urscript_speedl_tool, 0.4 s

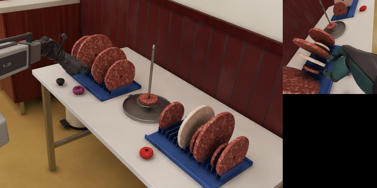R -234 753 1482, 31 51 80, 73 41 -54, 26, tips 15 27 122, 24 68 123, 6 68 123, -9 32 78, -18 32 70. Base. Camera 886, 4 52 86, 100 -7 0

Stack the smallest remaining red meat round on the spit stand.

speedl(in_tool([0.028, -0.075, 0.090, -0.05, 0.00, -0.44]), a=5)
rq_move(183)
set_thumb([0.000, 0.000, 0.000])
set_index([0.000, 0.000, 0.000])
set_middle([0.000, 0.000, 0.000])
set_ring([0.000, 0.000, 0.000])
set_little([0.000, 0.000, 0.000])
set_base([0.000, 0.000, 0.000])
